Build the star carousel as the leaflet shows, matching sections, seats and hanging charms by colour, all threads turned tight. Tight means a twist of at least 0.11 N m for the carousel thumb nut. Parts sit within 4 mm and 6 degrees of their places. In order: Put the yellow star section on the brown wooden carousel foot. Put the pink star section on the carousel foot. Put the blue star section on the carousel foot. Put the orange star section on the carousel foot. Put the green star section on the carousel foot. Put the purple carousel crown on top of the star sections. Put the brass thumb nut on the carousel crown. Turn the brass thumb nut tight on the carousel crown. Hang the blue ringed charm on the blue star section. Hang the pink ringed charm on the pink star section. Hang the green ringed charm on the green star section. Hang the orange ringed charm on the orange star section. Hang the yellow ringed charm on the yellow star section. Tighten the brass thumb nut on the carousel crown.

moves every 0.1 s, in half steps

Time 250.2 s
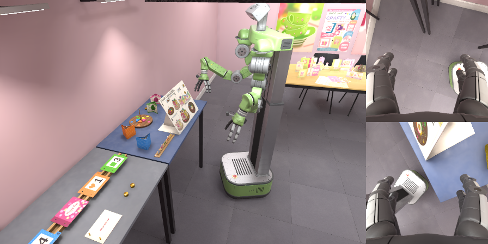C532 R537701707488592464433520572126t518426647i518574647m482574647r482426647e612671705 L567701535459591493508511599126t518574647i518426647m482426647r482574647e620685597

R502500500 L502498500
R502494500 L502494500
R502482500e500482500 L502482502e500484500
R502466502e500466500 L502466502e500468500
R502450502e500454500 L502450500e500454498
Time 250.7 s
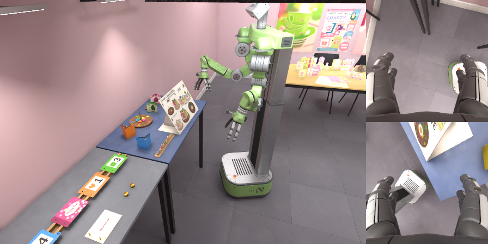C532 R537696707488592464434520572126t518426647i518574647m482574647r482426647e612668705 L567696535459591493508511599126t518574647i518426647m482426647r482574647e620682597

R502444502e498450500 L502446500e498450498
R502448500e500450500 L502448500e500450500
R502454500e500452500 L502452502e500454500
R502456500e500456500 L502454502e500456500
R502456502e500456500 L502456500e500456500
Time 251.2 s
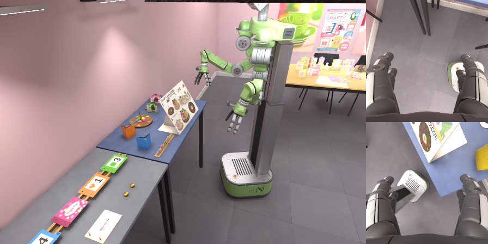C532 R537683707488593464433520572126t518426647i518574647m482574647r482426647e612655705 L567683535459591493508511599126t518574647i518426647m482426647r482574647e620670597

R502464502e500462500 L502464500e502460504
R502478500e502474500 L502478500e502472504
hold
hold
hold
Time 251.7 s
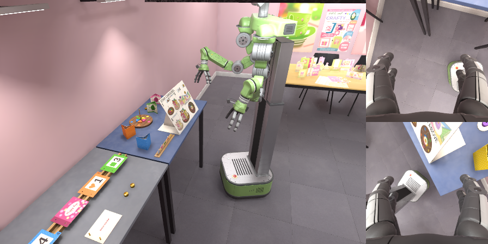C532 R537680707488593464433520572126t518426647i518574647m482574647r482426647e612650705 L567680535459591493508511599126t518574647i518426647m482426647r482574647e620664597

hold
R500498502502496502500 Lt500499500i500501500m500501500r500499500
R488500510510474514500t500506500i500494500m500494500r500506500 Lt500494500i500506500m500506500r500494500
R476504518520450526500t500512500i500489500m500489500r500511500 Lt500488500i500512500m500512500r500488500
R470506522526436530500i500489500m500489500r500511500 Lt500488500i500512500m500512500r500488500
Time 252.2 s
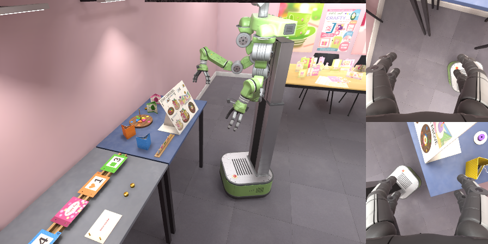C532 R534681709485594469417505556115t518435647i518566647m482566647r482434647e611650705 L567680534459591493508511599115t518565647i518435647m482435647r482565647e620664597

R470506524530434530500t500509499i500489499m500489499r500511499 Lt500491500i500511500m500511500r500489500
R470508522530434528500t500506500i500489500m500489500r500511500 Lt500494500i500511500m500511500r500489500
R470508522530434526500t500506500i500489500m500489500r500511500 Lt500495500i500511500m500511500r500489500
R472506520530432522500t500506500i500488500m500488500r500512500 Lt500495500i500511500m500511500r500489500
R474508520530432520500t500506500i500489500m500489500r500511500 Lt500494500i500511500m500511500r500489500
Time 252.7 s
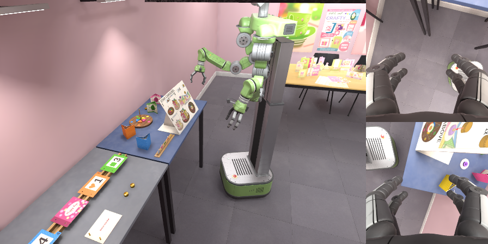C532 R525683715478596483403477496088t518445647i518549647m482549647r482451647e608651705 L567680534459591493508511599089t518555647i518451647m482451647r482549647e620664597

R472508520530432518500t500507500i500489500m500489500r500511500e494494500 Lt500493500i500511500m500511500r500489500
R472508520530434518500t500508500i500488500m500488500r500512500e496494500 Lt500492500i500511500m500511500r500489500
R472510518530432516500t500509500i500488500m500488500r500512500 Lt500491500i500512500m500512500r500488500
R474512518532432514500t500509500i500488500m500488500r500512500 Lt500491500i500512500m500512500r500488500
R474508518532432512500t500509500i500488500m500488500r500512500 Lt500491500i500512500m500512500r500488500
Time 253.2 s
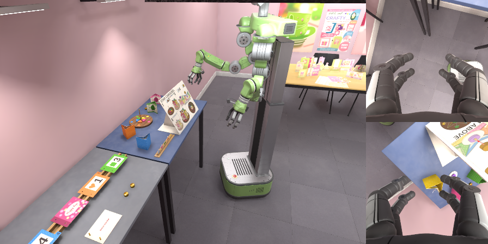C532 R517686720471596494428474435059t518457647i518533647m482533647r482467647e606650706 L567680534459591493508511599060t518543647i518467647m482467647r482533647e620664598

R476508518532432510500t500510500i500488500m500488500r500512500 Lt500491500i500512500m500512500r500488500
R476510518532430506500t500512500i500487500m500487500r500513500 Lt500488500i500511500m500511500r500489500
R474510516532430506500t500512500i500487500m500487500r500513500 Lt500488500i500506500m500506500r500494500
R476510516530430504500t500512500i500494500m500494500r500506500 Lt500487500i500504500m500504500r500496500
R478512514530432502500t500512500i500494500m500494500r500506500 Lt500496499i500506498m500506498r500494498
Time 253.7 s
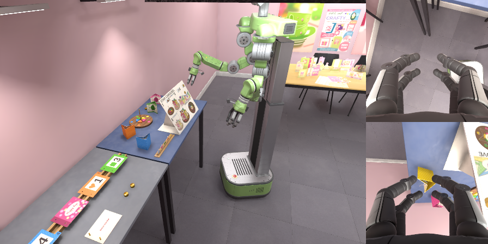C532 R510688724468595501482495402027t518475647i518517647m482517647r482483647e603650706 L567680534459591493508511599031t518525647i518479647m482479647r482521647e620664598

R478512514530432502500t500512500 Lt500487496i500522492m500522492r500478492
R478512512530430500500t500504498i500491497m500491497r500509497e488492502 Lt500496500i500501500m500501500r500499500
R478510512530430498500t500514494i500477489m500477489r500523489e484488502 Lt500491498i500508497m500508497r500492497e500498502
R478510512530430498500t500503500i500501500m500501500r500499500e482488504 Lt500502502i500489504m500489504r500511504e500502500
R478512512528430496500t500508498i500492497m500492497r500508497 Li500492502m500492502r500508502
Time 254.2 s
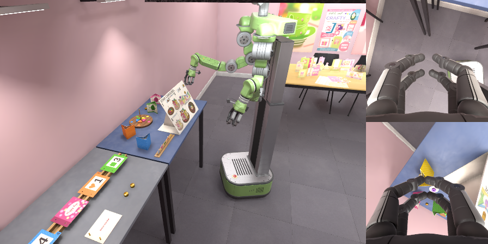C532 R504692727467594506543520412001t518488644i518505643m482508644r482492644e598648707 L567680535459591493508511599016t518518646i518486645m482486645r482514645e620663598

R480512512528430494500t500495503i500512505m500508503r500492503
R480510512526430494500t500498502m500506502r500494502
R480510510526430492500
R480510510524428492500
R482512508524428490500
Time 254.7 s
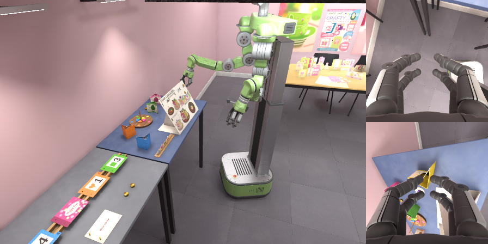C532 R498695730470595507587530461012t518486647i518514646m482514646r482486646e592646708 L567680535459591493508511599025t518521647i518480646m482480646r482520646e620664598

R482512508522430490500
R482510506522430490500
R482510506520428488500
R482510506518428486500
R482510506516428486500
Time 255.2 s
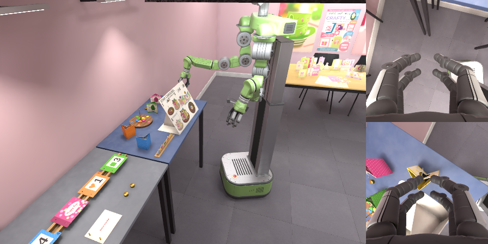C532 R493699731476597507594521526012t518486647i518514646m482514646r482486646e584642710 L567680535459591493508511599025t518521647i518480646m482480646r482520646e620664598

R484510504514428486500
R484510504512428486500
R484510504510428486500
R484510504508428484500
R486510502508426484500
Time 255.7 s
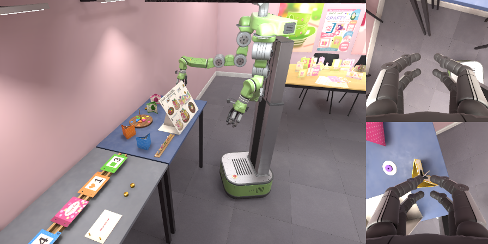C532 R488702732487599504561505579012t518486647i518514646m482514646r482486646e573637713 L567680535459591493508511599025t518521647i518480646m482480646r482520646e620664598

R486508500506426484500e454486510
R486508500502426484500e452492510
R484508500500428484500
R486506500498432486500
R492504500498456490500
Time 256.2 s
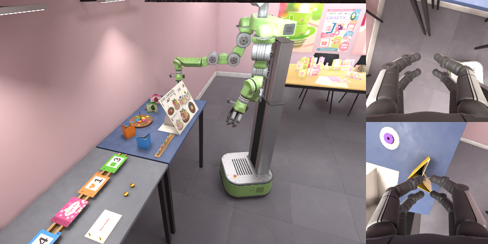C532 R484704732499600500503500600012t518486647i518514646m482514646r482486646e561632715 L567680535459591493508511599025t518521647i518480646m482480646r482520646e620664597

hold
hold
hold
hold
hold
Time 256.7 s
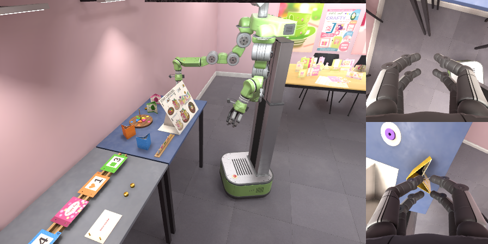C532 R485704732500600500500500600012t518486647i518514646m482514646r482486646e559630716 L567680535459591493508511599025t518521647i518480646m482480646r482520646e620664597

R502498500
L502498502
hold
L504498500
hold
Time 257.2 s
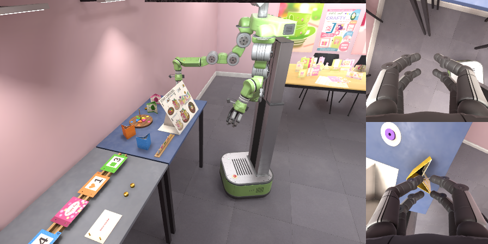C532 R484704732500600500500500600012t518486647i518514646m482514646r482486646e559630716 L567680535459591493508511599025t518521647i518480646m482480646r482520646e620664597

hold
R502516500e498514500
R502534498
R502540498
R500532498
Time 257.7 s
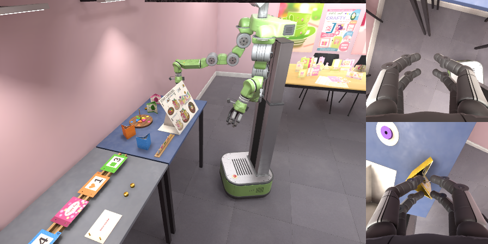C532 R484711732500600500500500600012t518486647i518514646m482514646r482486646e559633716 L567680535459591493508511599025t518521647i518480646m482480646r482520646e620665597

R502526500
R504520500
R504510500
hold
hold
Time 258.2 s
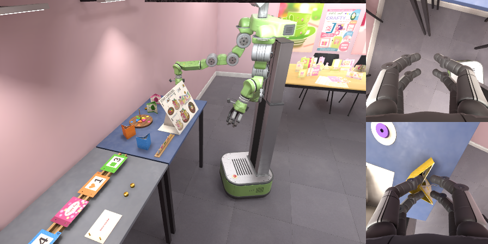C532 R484714732500600500500500600012t518486647i518514646m482514646r482486646e558635716 L567680535459591493508511599025t518521647i518480646m482480646r482520646e620665597

R502500500
Rt500503500i500498501m500498501r500499501
Rt500505500i500496501m500496501
R502500498t500505500i500495500e500508498
Rt500500499i500494500m500494500e502512498
R502500496i500493499m500494499
Rt500498500m500494500
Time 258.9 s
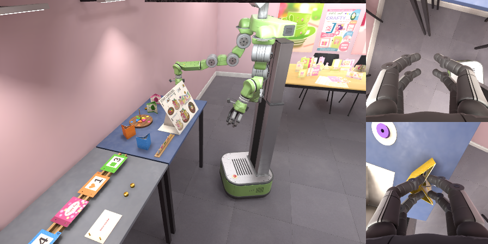C532 R484714731500600500500500600003t518488646i518507647m482507647r482487646e559637715 L567680535459591493508511599025t518521647i518480646m482480646r482520646e620665597

R502500496t500505499i500496498m500495498r500504499
Rt500510498i500493496m500492496r500509497
Rt500509497
Ri500492496m500494496
Rt500505498
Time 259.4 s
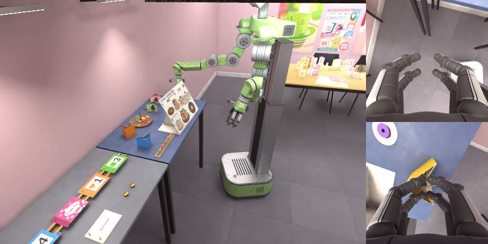C532 R484715731500600500500500600000t519492646i518507646m482505646r482490646e559637715 L567680535459591493508511599025t518521647i518480646m482480646r482520646e620665597

R502494500
R502476502500502500500
R504456504500510500500
R504444512500528502500e508498504 Le500498500
R506440518498548502500e506498508
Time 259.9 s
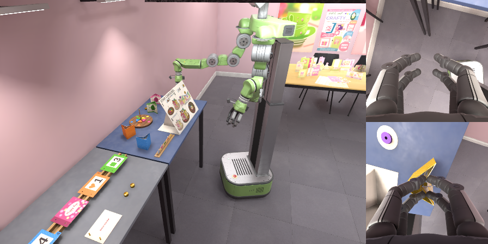C532 R485706732499600500513500599000t519492646i518507646m482505645r482490646e560636715 L567680535459591493508511599025t518521647i518480646m482480646r482520646e620665597

R506436526498564500500t500506497i500490495m500492496r500507497e502488512
R506434528498570500500t500507497i500489495m500491496r500508497e498480514
R504434528498572500500t500508496i500488494m500490495r500509496e496478514
R506438528498570498500e496478514
R506438526498566498500 L502500500
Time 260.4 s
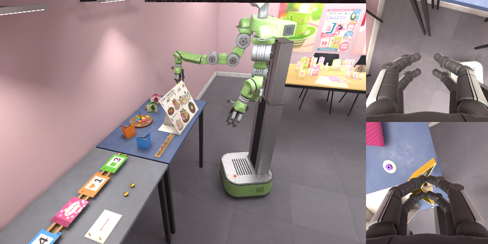C532 R485690739499600499568502573000t519492646i518506646m482505645r482490645e561632719 L567680535459591493508511599025t518521647i518480646m482480646r482520646e620665597

R506446522498558500500r500509496
R504464514500536500500
R504486506500514500500
R502498500t499505498i500492497m500495498r500505498
hold
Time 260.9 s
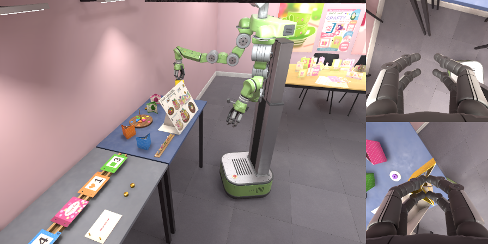C532 R486684742498600498583502556000t519492646i518506646m482505645r482490645e560630720 L567680535459591493508511599025t518521647i518480646m482480646r482520646e620665597

Ri500492496
hold
hold
R504500498
hold
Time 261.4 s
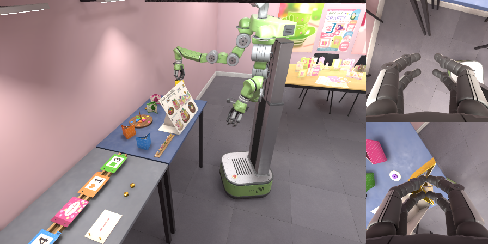C532 R486684741499600498583502556000t518492646i518507646m482505645r482490645e560630720 L567680535459591493508511599025t518521647i518480646m482480646r482520646e620665597

hold
hold
B502501503
B510503511
R502498500 B521507522
B531512533
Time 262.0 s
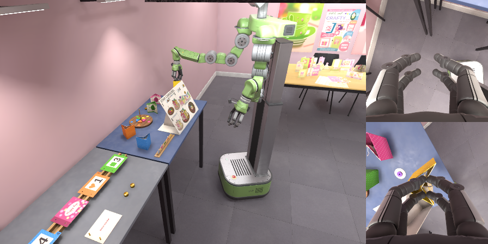C532 R479683734498600498580503560000t518492646i518507646m482505645r482490645e555630716 L568679531459591491504511599025t518521647i518480646m482480646r482520646e618665595

B540516543
B547519551
R495500491502500498500 B551521556
B552522558
B551521556
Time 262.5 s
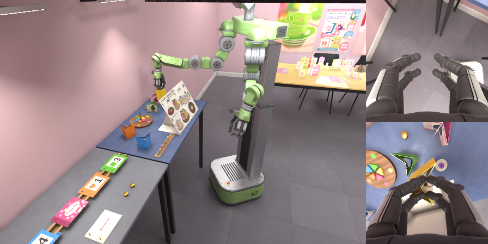C532 R441685688500600499567501574000t518492646i518507646m482505645r482490645e522630688 L567680505462591484485511598025t518521647i518480646m482480646r482520646e606665580

B548519553
B542517547
B534514538
B525510528
B514505516
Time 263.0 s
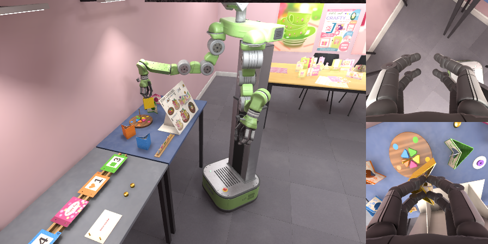C532 R421684650500600499556501583000t518492646i518507646m482505645r482490645e500630659 L572680487465591479472511595025t518521647i518480646m482480646r482520646e599665566

hold
hold
R505498509497500501500
R501500503
hold
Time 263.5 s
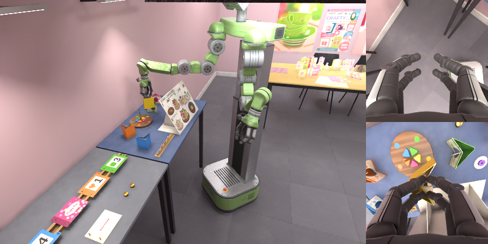C532 R422684651499600498556502583000t518492646i518507646m482505645r482490645e498630658 L573679489464591479471511595025t518521647i518480646m482480646r482520646e599665565

hold
hold
hold
hold
hold
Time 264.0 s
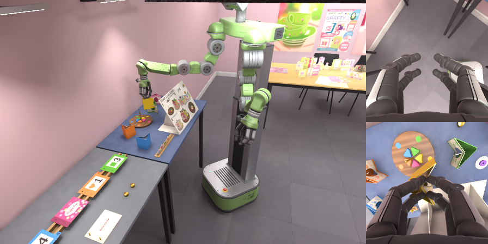C532 R421684650499600498556502583000t518492646i518507646m482505645r482490645e498630658 L572680487465591479471511595025t518521647i518480646m482480646r482520646e599665565

R495532517500502500500
R484564528500504500500
R480576533499506497500t500507497r500507497
R482564529i500490495m500493497r500508496
R488554525500504500500t500508496i500489495m500492497r500509496
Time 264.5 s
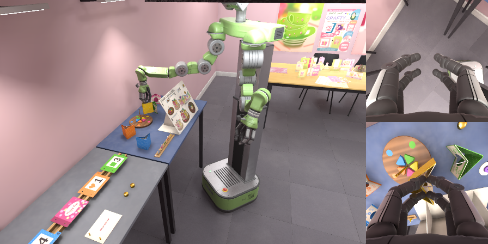C532 R417699656501600497559501581000t518492646i518506646m482505645r482490645e494634660 L572680488465591479471511595025t518521647i518480646m482480646r482520646e599665565

R491544522t500509496i500488495r500510496
R497524514m500491496r500509496
R502508505499502502500t500508496
R502498501t500507497i500490495m500493497r500507497
Rt500506498i500492497m500495498r500506498
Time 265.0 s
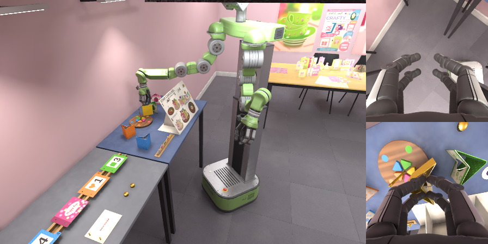C532 R416704659500600497560502580000t519492646i518507646m482505646r482491645e493635662 L572680488465591479471511595025t518521647i518480646m482480646r482520646e599665565

R501500498
R496506490i500492496
R490510481501502503500
R488510476501504503500
R489510478499504502500
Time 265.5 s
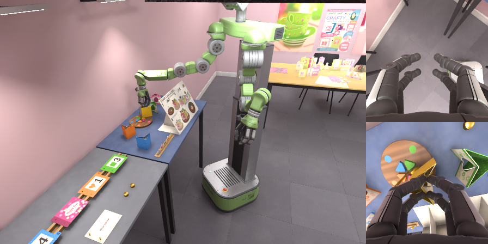C532 R413706655500600498561502579000t519492646i518507646m482506646r482490645e491635660 L572680488465591479471511595025t518521647i518480646m482480646r482520646e599665565

R490506483499502502500
R494506487
R499508493
R501510498
R502512501
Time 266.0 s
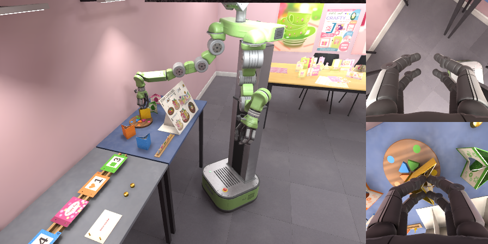C532 R412709653499600498562502579000t519492646i518507646m482506646r482490645e489634659 L572680488465591479471511595025t518521647i518480646m482480646r482520646e599665565

R502510501
R504506501
hold
hold
R502498501
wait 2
R504498501t499504498i500494498m500496499r500505498
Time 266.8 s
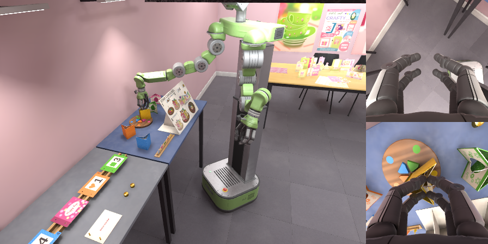C532 R412710653499600497562503579000t519492646i518507646m482506646r482490645e489635659 L572680488465591479471511595025t518521647i518480646m482480646r482520646e599665565

R505496504t500502499i500498499m500499499r500502499
R507496505t500499500i500501500m500501500r500499500
R509496506t500499500i500501500m500501500r500498500
R509496506t500498500i500502500m500502500r500498500
R507494505t500498500i500502500m500503500r500497500
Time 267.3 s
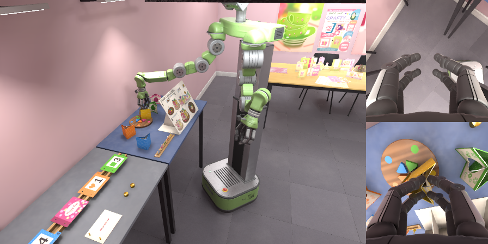C532 R413710654499600497562503579002t519490647i518508646m482507646r482489646e490636659 L572680488465591479471511595025t518521647i518480646m482480646r482520646e599665565

R505496504t500494500i500506500m500508500r500494500
R505496504t500489499i500510500m500511500r500488500
R505494504t500488499m500510500r500486500
R504490501t500490500r500488501
R502484501i500503500r500494501
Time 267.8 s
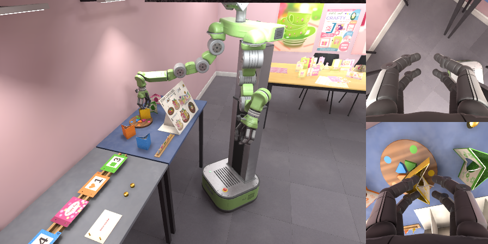C532 R413709655499600497562503579025t519477646i518518646m482518646r482475646e491636660 L572680488465591479471511595025t518521647i518480646m482480646r482520646e599665565

R503476499m500502501r500502501
R503462499
R503456499i500501500r500504500
R502468501t500501500i500499500m500498500r500501500
Rt500505499i500494498m500493498r500506498
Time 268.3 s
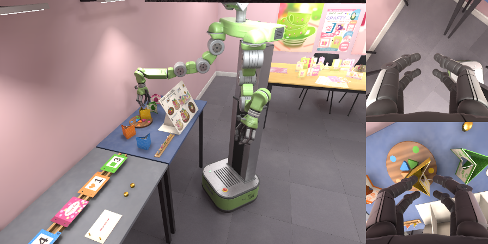C532 R413701655499600498562503579029t519475646i518520646m482520647r482477647e491634660 L572680488465591479471511595025t518521647i518480646m482480646r482520646e599665565

Rt500502500i500501500m500500499r500502500
Ri500500501m500500499
R500496504499504502500t500503499i500496499m500495499r500505499
R488486525503528510500t500504501i500497501m500497501r500504501
R474472550503552520500t500504500i500496500r500504500
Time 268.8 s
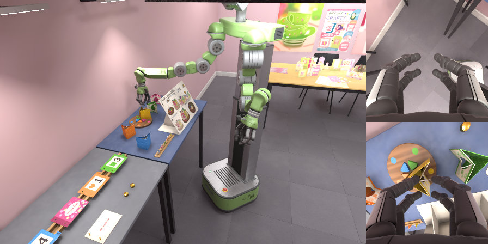C532 R412700656496600498567504574019t519480646i518515646m482515645r482482646e492634660 L572680488465591479471511595025t518521647i518480646m482480646r482520646e599665565

R467466566500566526500t500503501i500499501m500499501r500503501
R469466572498568525500t500502500i500501500m500501500r500501500
R472468575495568524500t500504499i500495498m500495498r500505498
R473468578492566525500t500502500i500499500m500499500r500501500
R481474581491566522500t500502499i500497499m500497499r500503499
